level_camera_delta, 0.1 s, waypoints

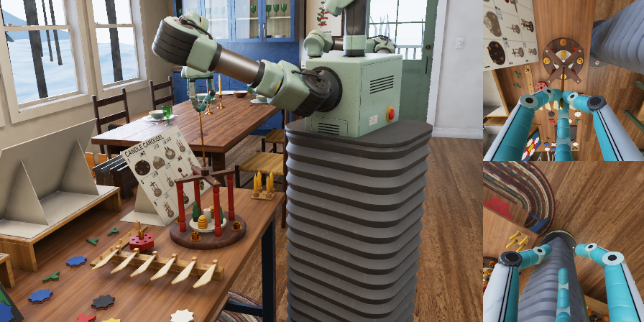R 293 316 1814, 0 100 0, 96 0 -29, 44, tips 0 -30 146, 26 15 147, -26 15 147. L -136 242 1344, 2 100 3, 98 -2 19, 0, tips 0 6 146, 9 -5 146, -7 -3 146. Base. Camera 672, -1 30 95, 100 3 0

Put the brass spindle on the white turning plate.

R500500500500500500501t500499500i501500500m500500500 L499507499500499500499t500491495i487507493m513506492 B500500500
